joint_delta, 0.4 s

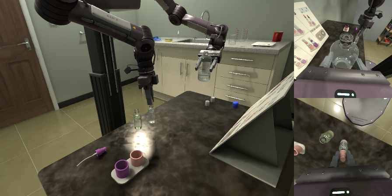R joints 42 42 -90 101 -55 -46 -63, 337 -144 110, 13 -3 -99, -31 95 -7, 21. L joints 28 33 -30 52 -81 16 -15, 472 154 196, 0 -88 -47, -100 1 -1, 63. Torso joints 930. Base. Camera 727 -697 436, -54 73 -42, 82 57 -6

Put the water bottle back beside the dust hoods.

R494507471516572450469491 L501500499498500500500490 B500500500
